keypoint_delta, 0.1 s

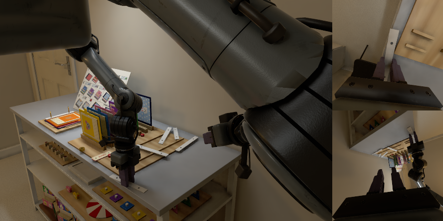R 120 309 642, -30 50 81, -94 0 -35, 24. L -141 543 790, 0 100 0, 58 0 81, 19. Base. Camera 555, 0 34 94, 100 1 0

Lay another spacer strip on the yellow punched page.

L500497500497500496503500504
